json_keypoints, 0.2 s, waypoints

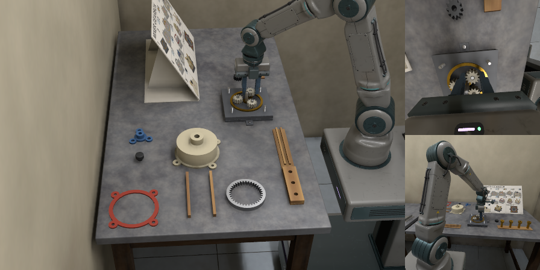R 415 -221 51, 0 0 -100, -100 -1 0, 32. Base. Camera 657 1277 1161, -4 -75 -66, -100 5 0
{"arm": {"points": [414.1, -220.2, 170.7, 440.6, -220.5, 50.8, 388.8, -220.9, 50.6]}, "base": [0.0, 0.0, 0.000]}

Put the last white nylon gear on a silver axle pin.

{"arm": {"points": [414.2, -220.2, 164.6, 435.7, -220.5, 44.7, 393.7, -220.8, 44.5]}}
